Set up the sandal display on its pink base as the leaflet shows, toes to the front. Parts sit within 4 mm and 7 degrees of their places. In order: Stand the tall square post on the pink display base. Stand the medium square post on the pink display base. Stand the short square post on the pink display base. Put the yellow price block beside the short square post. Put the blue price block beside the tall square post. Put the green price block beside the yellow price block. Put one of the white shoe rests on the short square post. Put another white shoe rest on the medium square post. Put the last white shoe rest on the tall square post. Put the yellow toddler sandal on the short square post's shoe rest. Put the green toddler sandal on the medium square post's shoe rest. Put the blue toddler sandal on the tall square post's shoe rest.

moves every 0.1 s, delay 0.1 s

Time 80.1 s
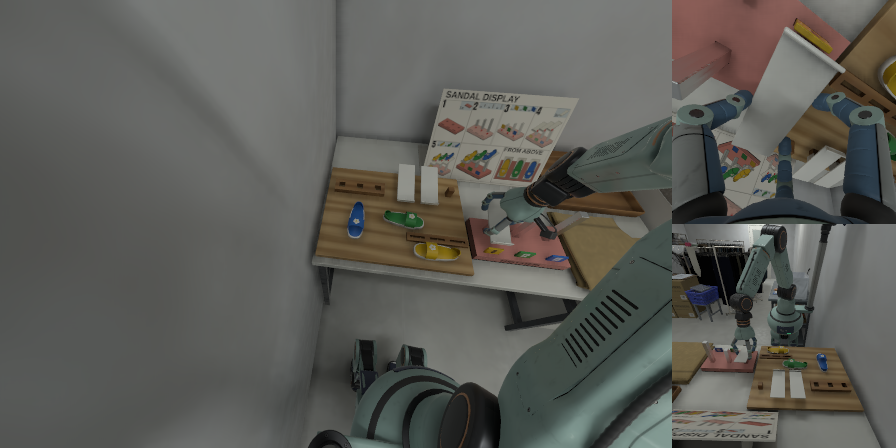C559 R618640337503598520401500515073t500453647i536523646m463523646e578522273

R500508500
R500506499
hold
R500501500
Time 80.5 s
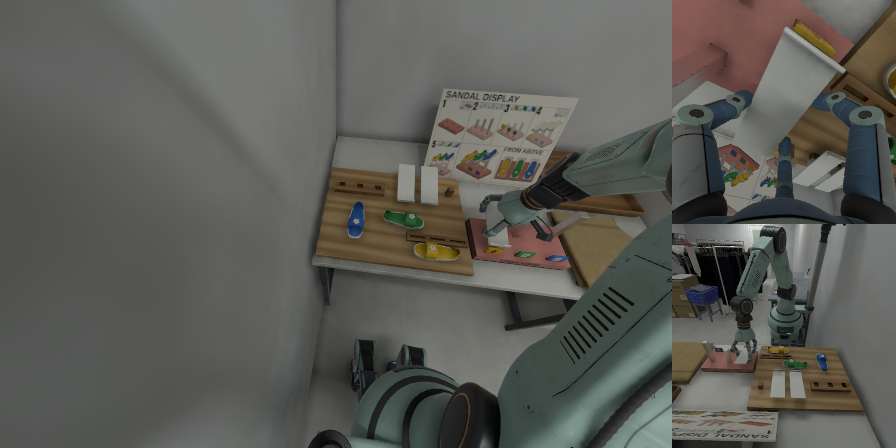C559 R618643337503598520401500515073t500453647i536523646m463523646e579523274

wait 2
R500501500t500505499i499497500m502497500
Rt500502500i500499500m501499500
Rt500499500i501501500m499501500
R500500500t500497500i503502500m497502500
Rt500495500i505502500m495502500
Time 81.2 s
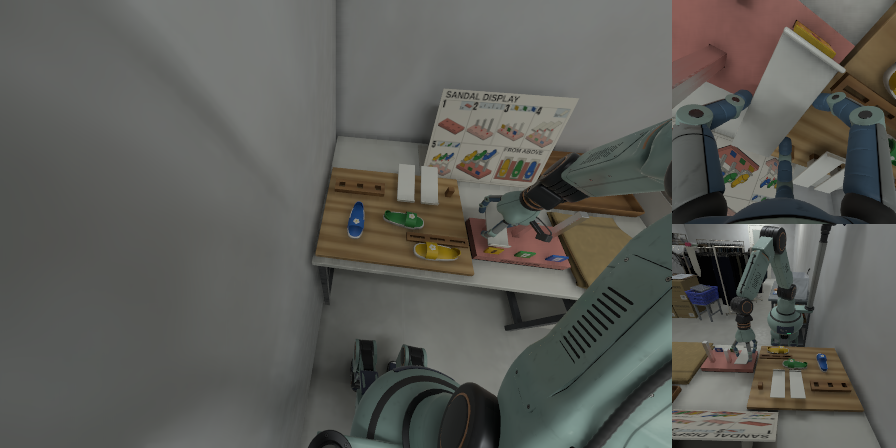C559 R618643337503598520401500515075t500451647i537524646m462524647e579524274

R500499500t500492500i510504500m491504500
R500494500t500496500i508503500m493503500
R499487501
R495481504502500499500t500501500i502500500m498500500
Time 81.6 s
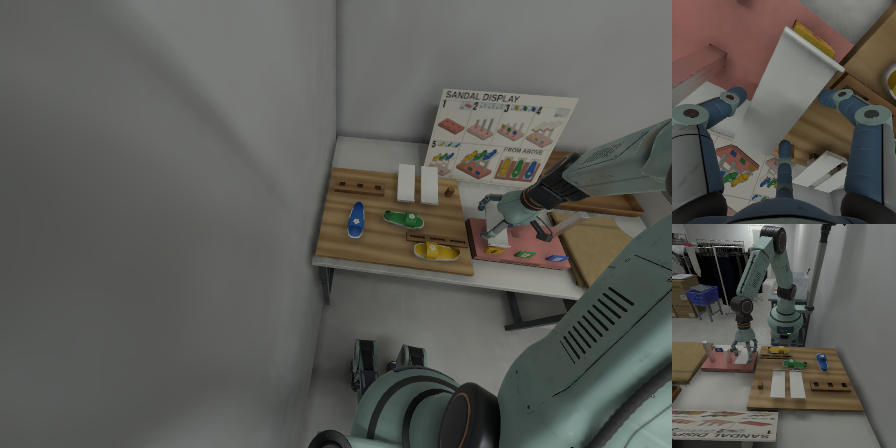C559 R618641337503598520401500515091t500445647i545527646m455527647e578522273

R491477510504500498500
R484480516507500495500
R477486522511500493500
R471490528514500492500
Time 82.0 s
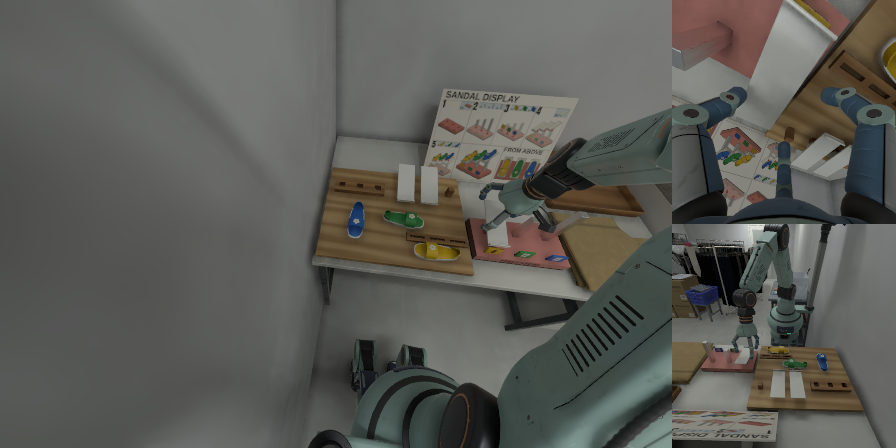C559 R613633343508596528401504515092t500446647i546527646m454527647e571518269

R468493532514500494500
R466497535509500498500
R465500537504499502500
R464502538497499505500
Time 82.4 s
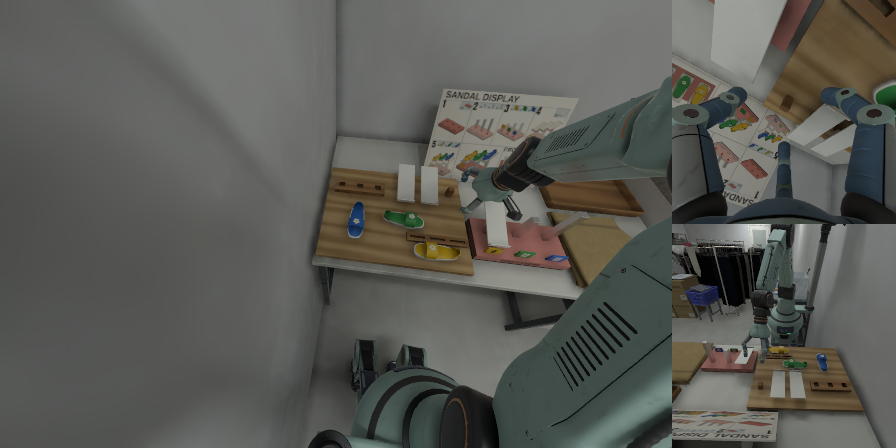C559 R599630358514589543402508516092t500446647i547527646m454527647e566518272

R465504537490499507500
R468507535486499507500
R472509531486499506500
R478511524490499504500
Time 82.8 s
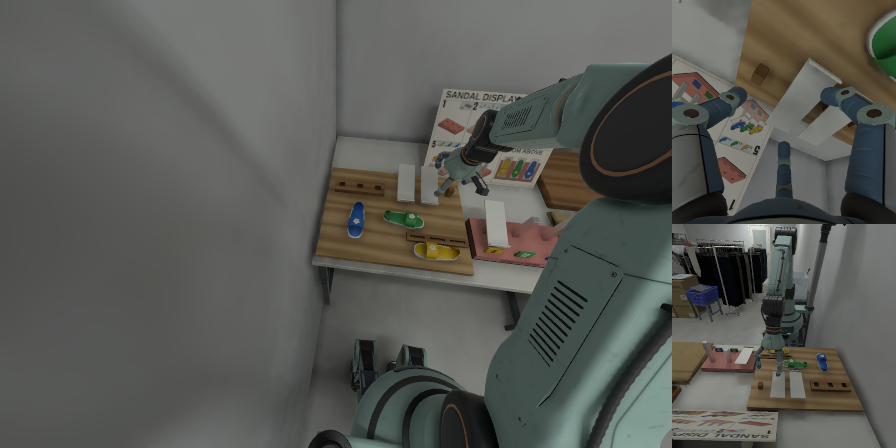C559 R584632373505596528401501515092t500446647i547527646m454527647e564529286

R484513517495499502500
R491514509498500501500
R498512502
R500507500
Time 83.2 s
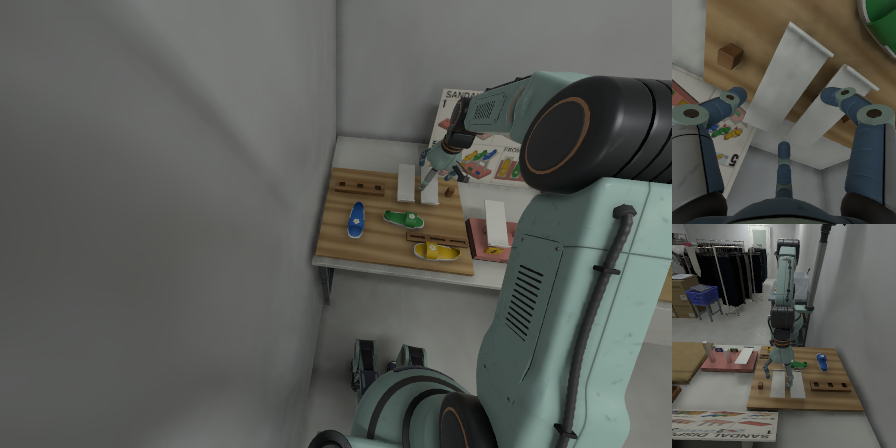C559 R578638379503598520401500514092t500446647i547527646m454527647e564536292

hold
R500500500
hold
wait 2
R501505500
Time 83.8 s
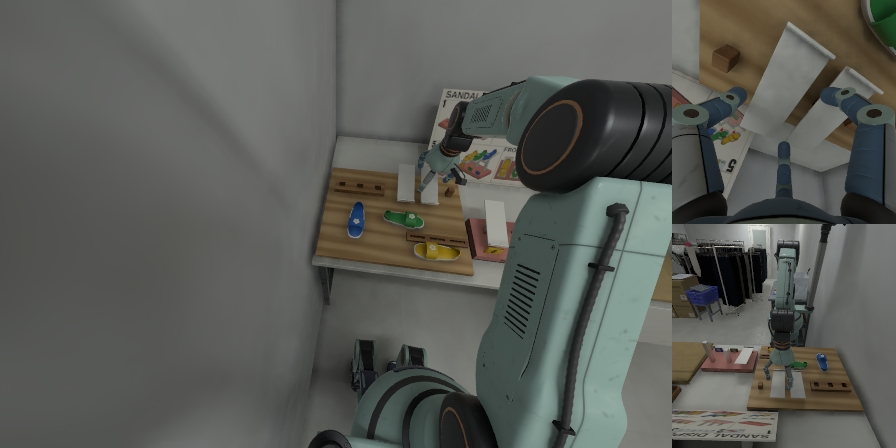C559 R578639379502598521401499514092t500446647i547527646m454527647e564536292

R501510500
R501513500
R500514500500499499500
R500513500
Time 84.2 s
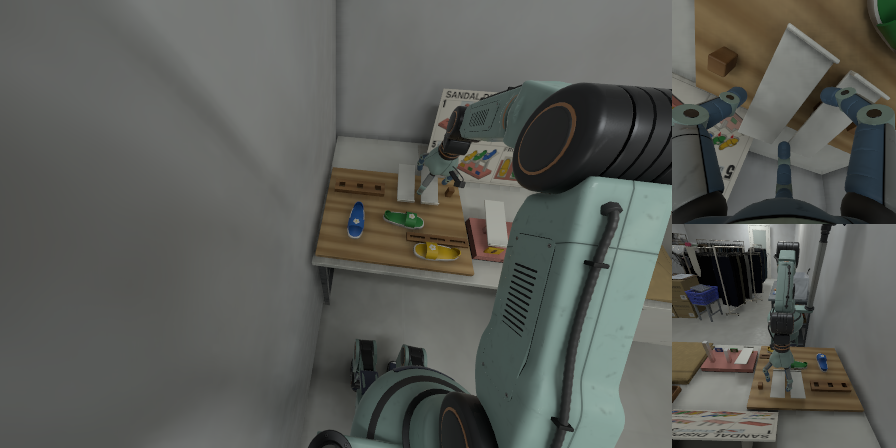C559 R579644379503598521401500514092t500446647i547527646m454527647e564538294

R500511500500500500500
hold
R500502500
hold
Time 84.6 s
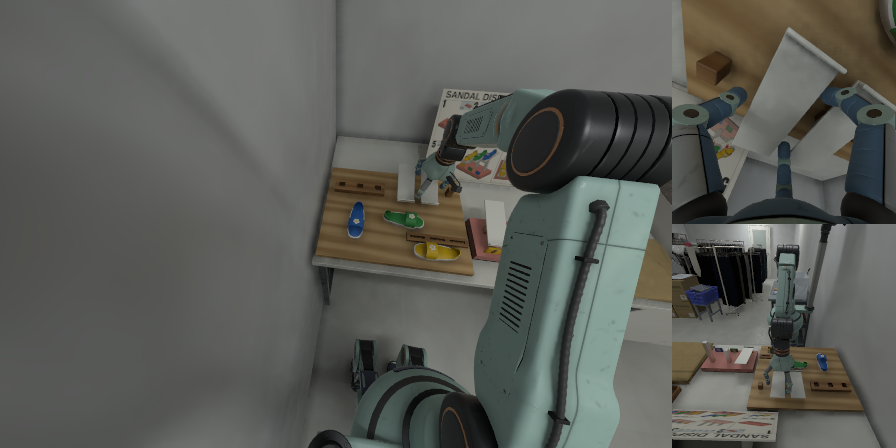C559 R579647379503598521401500513092t500446647i547527646m454527647e564539295

hold
Rt500505500i495497500m504497500
hold
Rt500505500m504497500
Rt500505500i496497500m504498500
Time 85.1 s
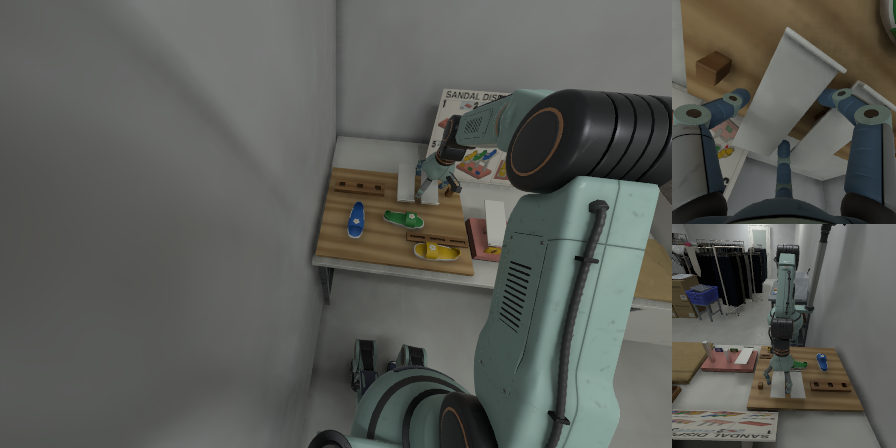C559 R579647379503598521401500513083t500450647i542525646m457525647e564539295

Rt500505500i496498500m504498500
Rt500502500
R500499500t500504499i494496499m505496499
R500493500
R500487500t500506499m505496499
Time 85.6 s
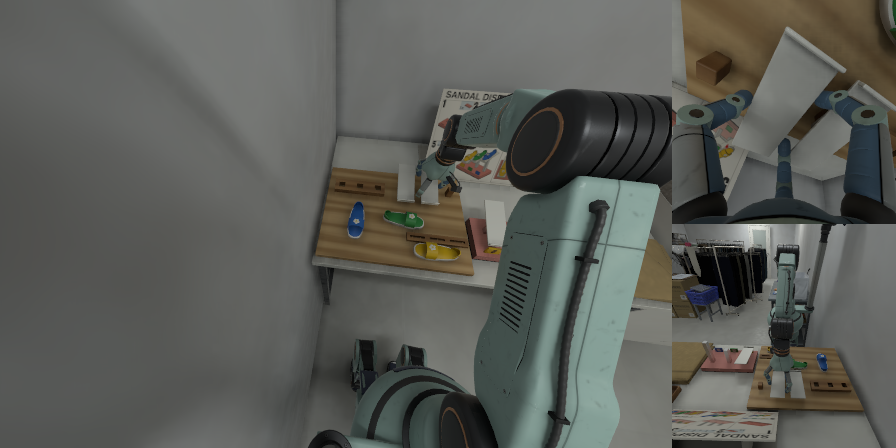C559 R579646379503598521401500513076t500452647i539523646m461523646e564539295

R500485500i496496500
R500485500
R500491500i497496500m503496500
hold
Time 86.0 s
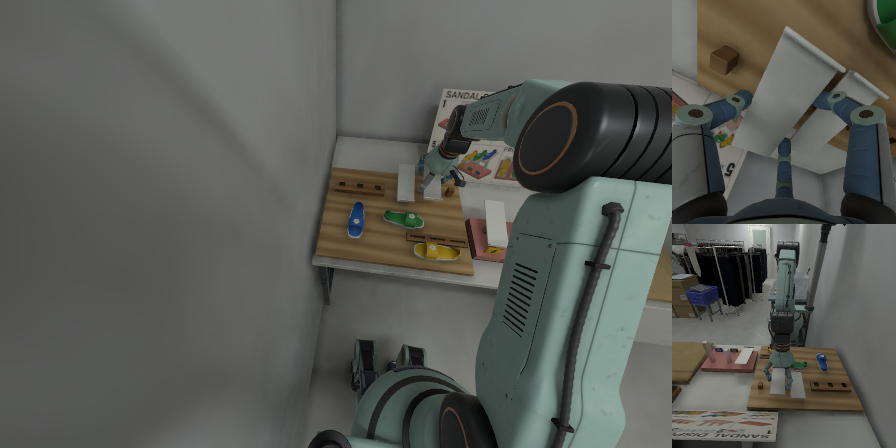C559 R579641379503598521401500514075t500453646i538523646m462523646e564536293

hold
R503494498
R508488494501500500500i498495500
R517483487505500499500
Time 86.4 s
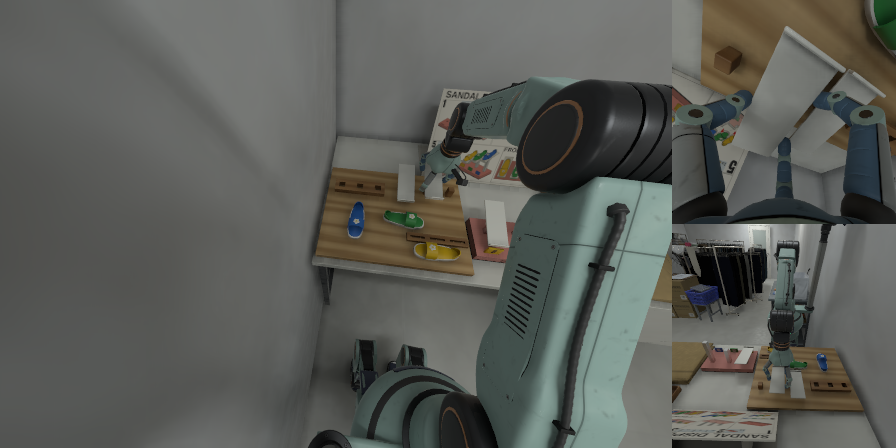C559 R580638378503598521401500514075t500453646i538523646m462523646e564534291

R526482480509500497500
R533481474513501494500m502495500
R536482472515501493500
R538483471514501492500
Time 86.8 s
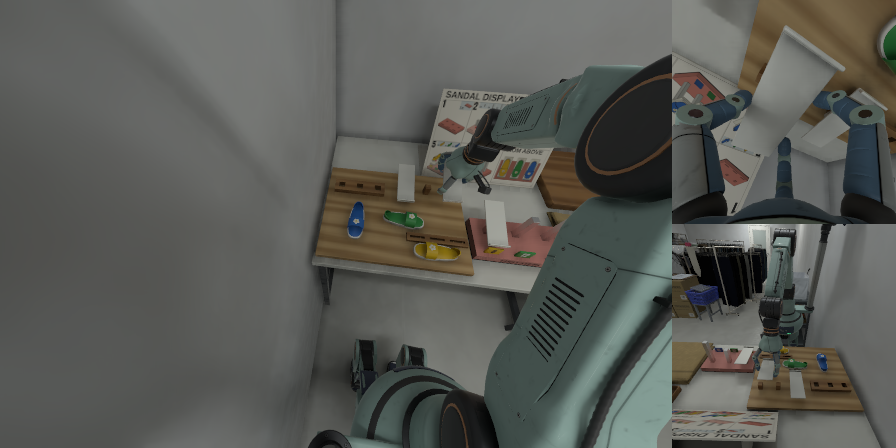C559 R594630368510592539401504514075t500452646i538522647m461523647e566522277

R540484469511502491500
R542486469505502493500
R542487470499501495500
R543488470493501499500
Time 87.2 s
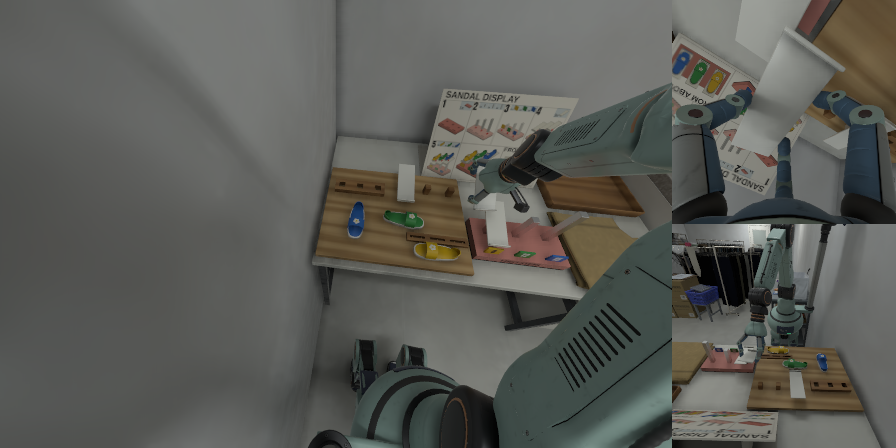C559 R612623355520586547402513517075t500452646i538522647m461522647e568516266

R542489471488501503500
R541491472485500507500
R539493474485500509500
R538496476487500509500
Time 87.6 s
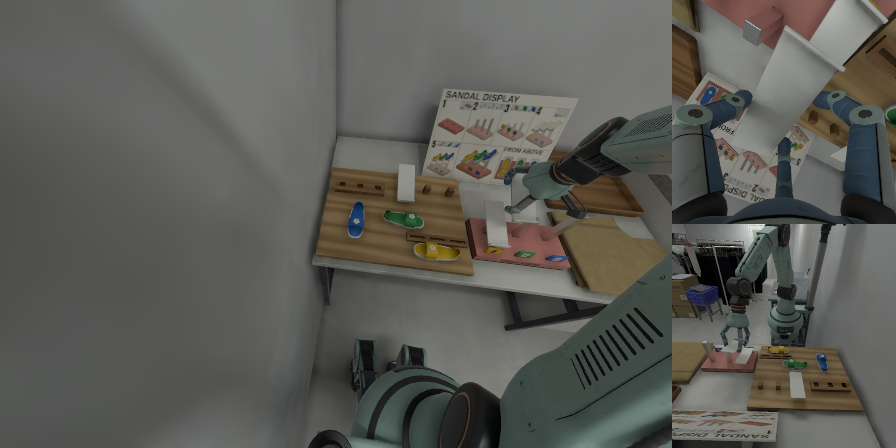C559 R630619342511595529401507515075t500452646i538522647m461522647e576517266

R533500478490500508500
R523506484494500505500
R513510491
R505511496
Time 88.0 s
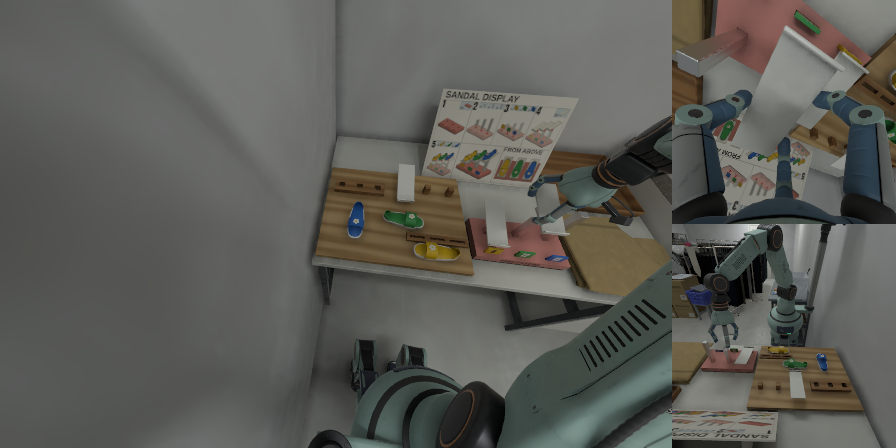C559 R640622334504598520401501515075t500452646i538522647m461522647e583521268

R501511499500500500500
R500507500
hold
hold
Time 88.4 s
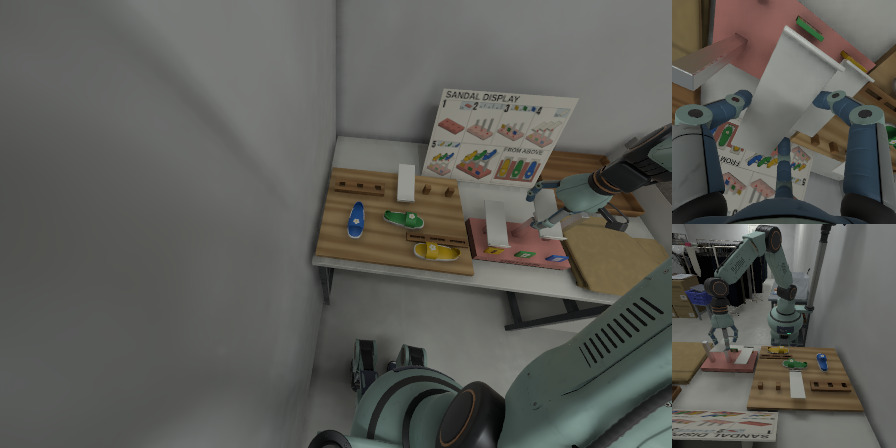C559 R641625334503598520401501515075t500452646i538522647m461522647e585522269

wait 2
R499502500
R499505500499499500500
R500506500
R500505500500500500500
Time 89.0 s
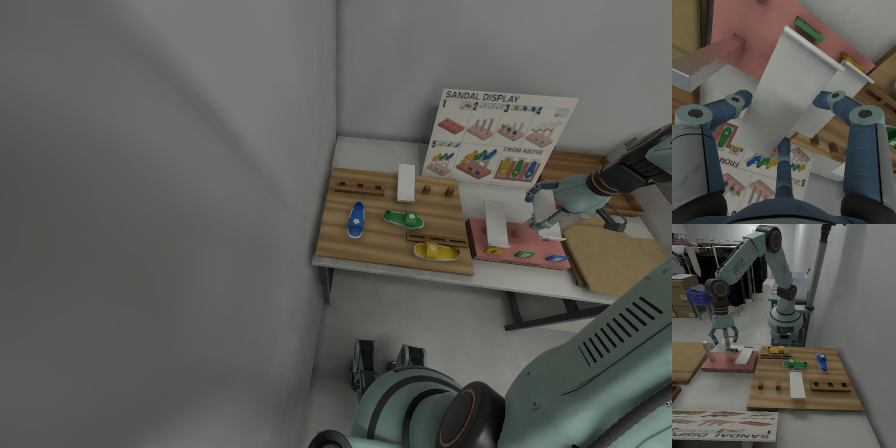C559 R640626334503598519401501514075t500452646i538522647m461522647e585523269

R500505500
R500505500
R500504500
hold
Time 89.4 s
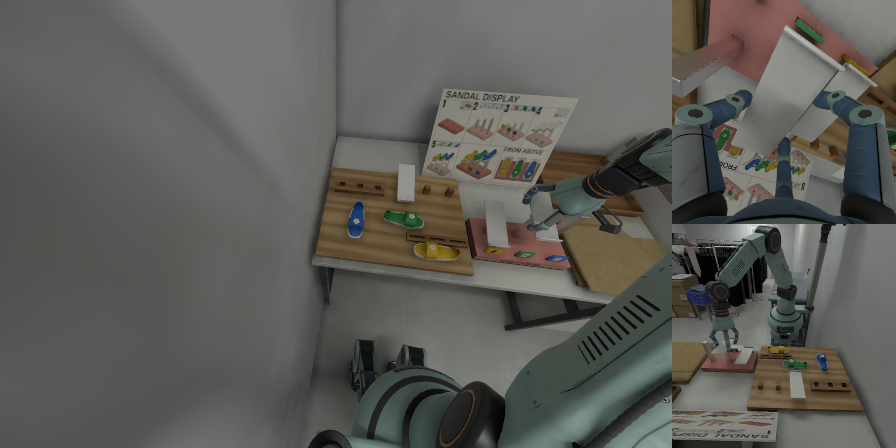C559 R640628334503598519401501514075t500452646i538522647m461522647e586524270

hold
R500499500
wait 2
R500504500
R500507500
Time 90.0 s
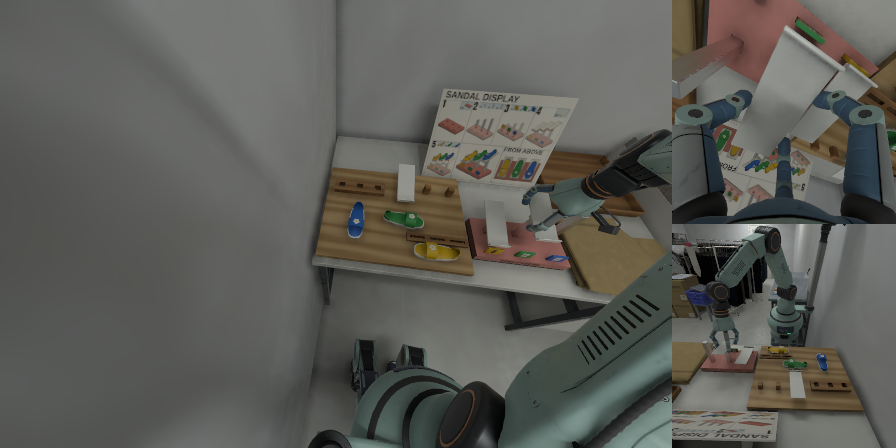C559 R640629334503598519401501514075t500452646i538522647m461522647e586524270

R500508500
R500506500
hold
R500501500
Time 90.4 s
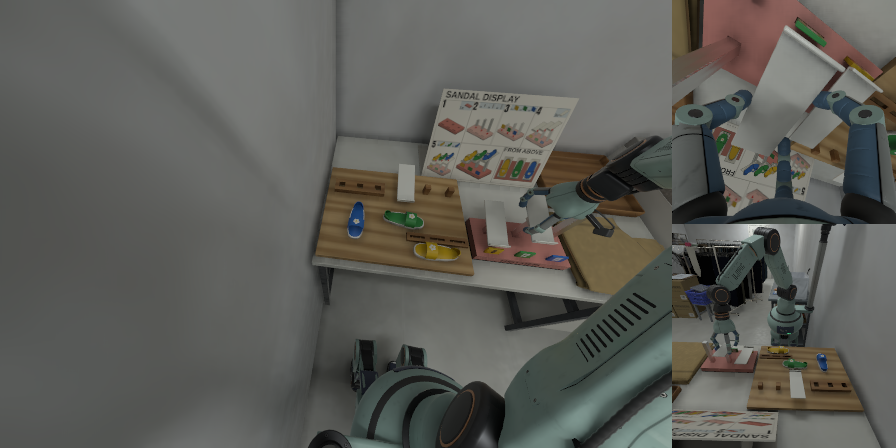C559 R640632334503598519401501514075t500452646i538522647m461522647e586525271

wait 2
R500501499t500504500i499497500m501497500
Rt500501500i500499500m500499500
Rt500499500i501501500m499501500
R500500500t500497500i503502500m497502500
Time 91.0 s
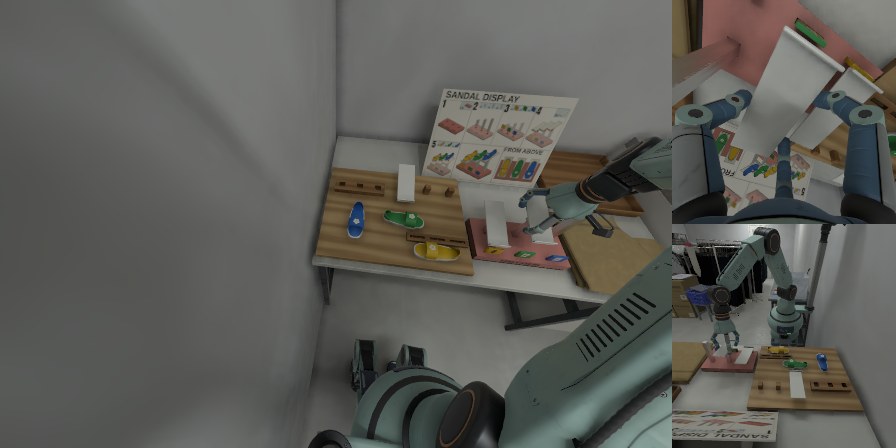C559 R640632334503598519401501514076t500451647i538522647m461523647e586525271

Rt500495500i505502500m495503500
R500499500t500493500i508504500m492504500
R500494500t500497500m494503500
R499488501
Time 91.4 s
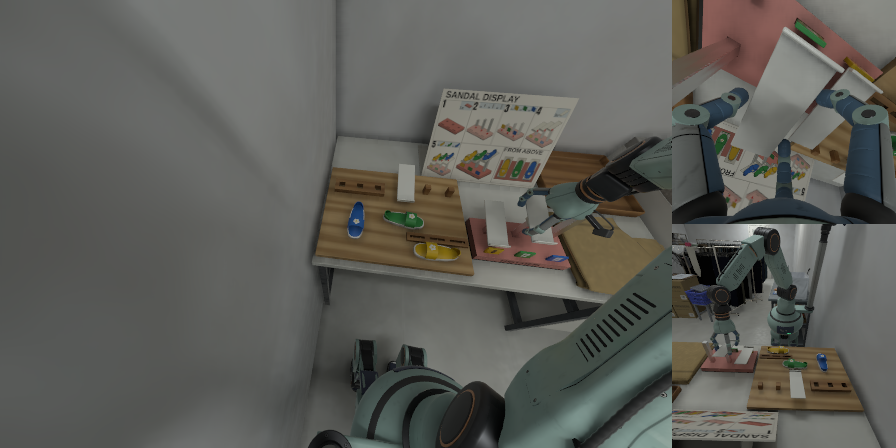C559 R640631334503598519401501514089t500445647i544526647m455526647e586524270

R495481503
R489476507502500499500
R476478514505500496500
R465484520508500493500
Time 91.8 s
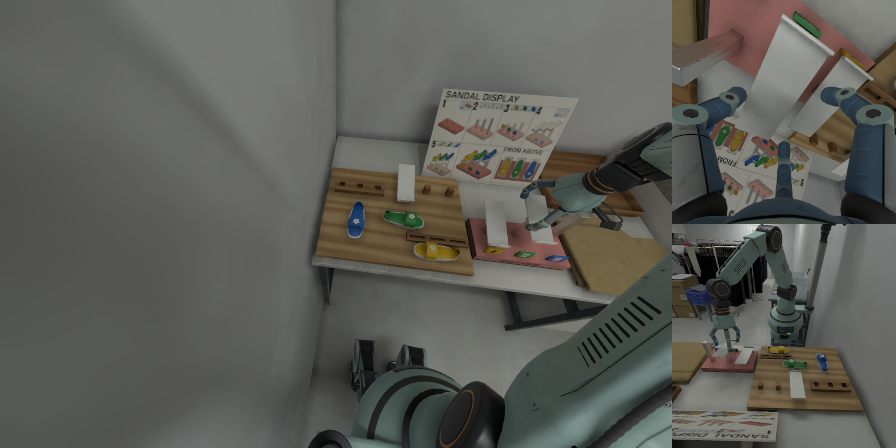C559 R637623336505598521401502514093t500445647i547527647m453527647e580520267

R458491522511501491500
R456496523513501491500
R456500524513500494500
R457502524512499497500
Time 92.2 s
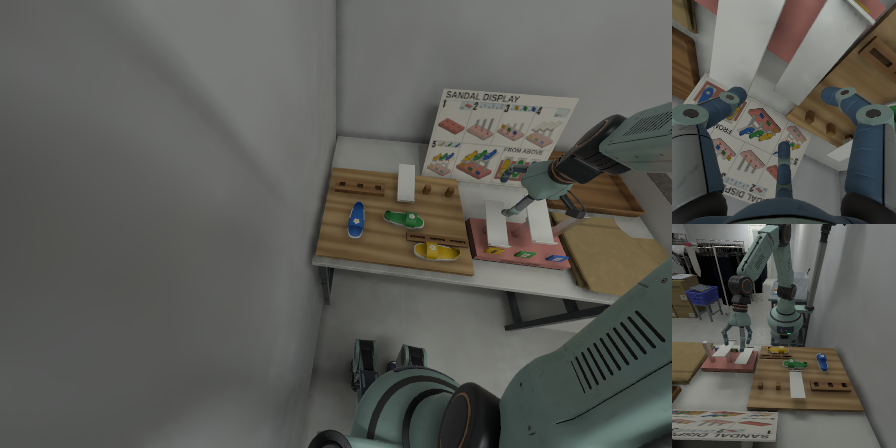C559 R619619347517591537402512516093t500445647i547527647m453527647e568514263

R457504525509499499500
R456506525507499501500
R456508525503499504500
R457508526499498506500
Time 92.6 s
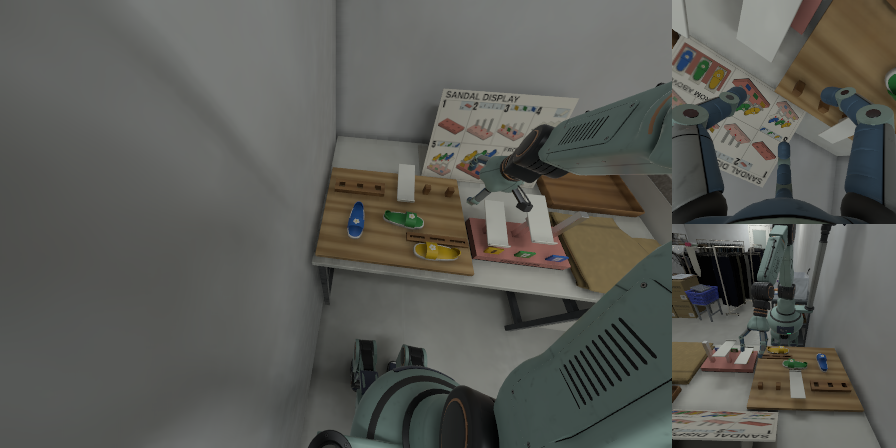C559 R599621358517586549402510517093t500445647i547527647m453527647e564514266

R458509526495498507500
R457510526492499507500
R457512526488499506500
R458514526486499506500
